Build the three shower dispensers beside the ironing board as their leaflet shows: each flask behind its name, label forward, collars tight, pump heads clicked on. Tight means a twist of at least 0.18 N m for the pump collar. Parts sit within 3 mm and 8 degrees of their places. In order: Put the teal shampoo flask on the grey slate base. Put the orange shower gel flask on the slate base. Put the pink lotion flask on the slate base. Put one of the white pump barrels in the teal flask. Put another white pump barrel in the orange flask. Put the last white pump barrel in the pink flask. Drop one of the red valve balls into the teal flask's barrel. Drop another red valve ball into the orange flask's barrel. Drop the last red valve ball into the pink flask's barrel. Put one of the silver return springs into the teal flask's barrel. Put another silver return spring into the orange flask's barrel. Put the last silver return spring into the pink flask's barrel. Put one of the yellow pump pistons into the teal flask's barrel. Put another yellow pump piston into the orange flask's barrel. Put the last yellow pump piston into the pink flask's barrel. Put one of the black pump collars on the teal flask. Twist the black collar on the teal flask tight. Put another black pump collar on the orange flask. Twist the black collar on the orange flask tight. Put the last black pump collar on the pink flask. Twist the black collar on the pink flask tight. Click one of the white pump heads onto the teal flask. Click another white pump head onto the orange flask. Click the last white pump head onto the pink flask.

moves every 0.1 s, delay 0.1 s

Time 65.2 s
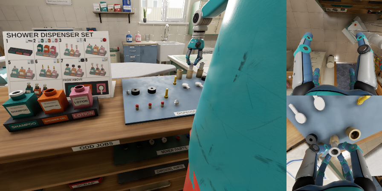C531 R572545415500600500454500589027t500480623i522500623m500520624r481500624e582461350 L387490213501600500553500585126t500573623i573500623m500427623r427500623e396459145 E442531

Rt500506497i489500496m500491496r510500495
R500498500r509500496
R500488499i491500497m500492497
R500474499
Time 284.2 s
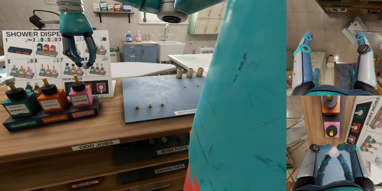C531 R444523336500600499548501588025t500481623i519500623m500519623r481500622e514484351 L387490213501600500553500585126t500573623i573500623m500427623r427500623e396459145 E442531

R448496479
R461502485500499501500
R475508490
R489507495
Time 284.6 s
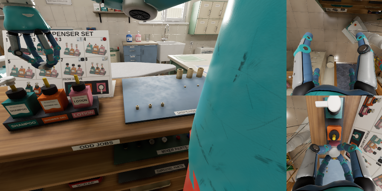C531 R428524329501600500547500589025t500481623i519500623m500519623r481500622e497483341 L387490213501600500553500585126t500573623i573500623m500427623r427500623e396459146 E442531

hold
hold
hold
R501499500t500516492i477500487m500476487r523500487
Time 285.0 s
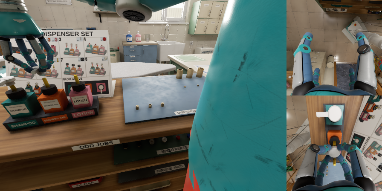C531 R426525328500600500546500589025t500481623i519500623m500519623r481500622e496483341 L387490213501600500553500585126t500573623i573500623m500427623r427500623e396459145 E442531

R501502500t500520488i471500482m500471481r529500482
R501504500t500521488i471500481m500471481r529500481
R501504500m500471481
R501504500
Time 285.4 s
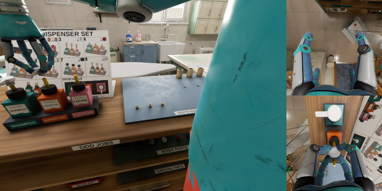C531 R426527329500600500546500589023t500482622i518500622m500519622r481500622e497484341 L387490213501600500553500585126t500573623i573500623m500427623r427500623e396459145 E442531

R501504499
R501504499
R501504499
R501504499
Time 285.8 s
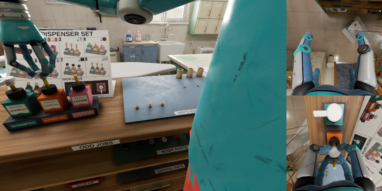C531 R426529329500600500546500589023t500482622i518500622m500519622r481500622e497486341 L387490213501600500553500585126t500573623i573500623m500427623r427500623e396459146 E442531

R501504499
R501504500
R501504500
R501503500
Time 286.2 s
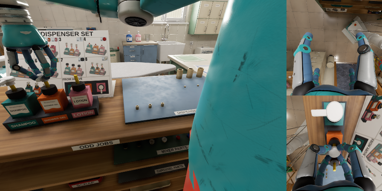C531 R426531329500600500546500589023t500482622i518500622m500519622r481500622e497487341 L387490213501600500553500585126t500573623i573500623m500427623r427500623e396459146 E442531

R501498500
hold
hold
R501499499
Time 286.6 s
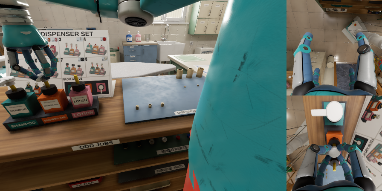C531 R426531329500600500546500589023t500482622i518500622m500519622r481500622e497486341 L387490213501600500553500585126t500573623i573500623m500427623r427500623e396459145 E442531

hold
hold
hold
R501501499
R501504500
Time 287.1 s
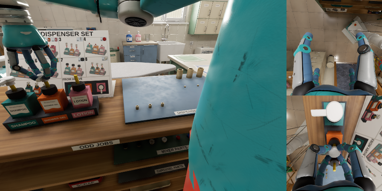C531 R426532329500600500546500589023t500482622i518500622m500519622r481500622e497487341 L387490213501600500553500585126t500573623i573500623m500427623r427500623e396459146 E442531

R501506500
R501508500
R501510500
R501512500500501499500
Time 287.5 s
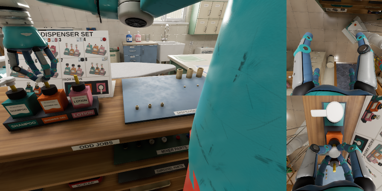C531 R425532329499600500546501589023t500482622i518500622m500518622r482500622e497487341 L387489213501600500553500585126t500573623i573500623m500427623r427500623e396459146 E442531

R502514500
R502516500
R500500501500500500500
R500499501500500499500
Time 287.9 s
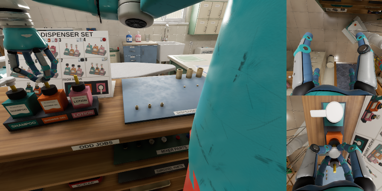C531 R425532329499600500547500588023t500482622i518500622m500518622r482500621e496487341 L387490213501600500553500585126t500573623i573500623m500427623r427500623e396459146 E442531

hold
hold
hold
R501501500
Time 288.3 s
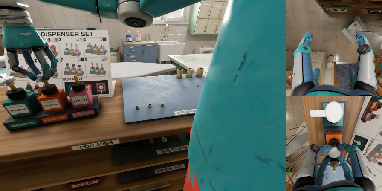C531 R425532329499600500547500588023t500482622i518500622m500518622r482500622e497487341 L387489213501600500553500585126t500573623i573500623m500427623r427500623e396459146 E442531

hold
hold
hold
R501499500
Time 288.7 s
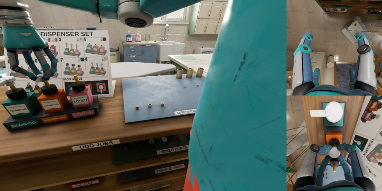C531 R425532329499600500547500588023t500482622i518500622m500518622r482500622e497487341 L387489213501600500553500585126t500573623i573500623m500427623r427500623e396459146 E442531

hold
hold
hold
hold
